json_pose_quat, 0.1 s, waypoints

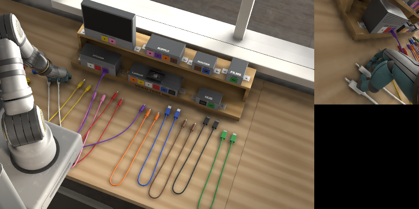R 422 152 780, 1 19 -98, 50 -85 -16, 12, tips 14 22 90, 14 56 92, 5 37 62. Base. Camera -400 -547 2160, 53 19 -83, 39 -92 4
{"arm": {"position": [0.422, 0.152, 0.780], "rotation": [0.089, -0.962, -0.255, -0.029], "gripper": 0.012, "thumb": [0.014, 0.022, 0.090], "index": [0.014, 0.056, 0.092], "middle": [0.005, 0.037, 0.062]}, "base": [0.000, 0.000, 0.000]}

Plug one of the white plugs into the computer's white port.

{"arm": {"rotation": [0.090, -0.961, -0.258, -0.029], "gripper": 0.005, "thumb": [0.014, 0.026, 0.090], "index": [0.015, 0.050, 0.092]}}
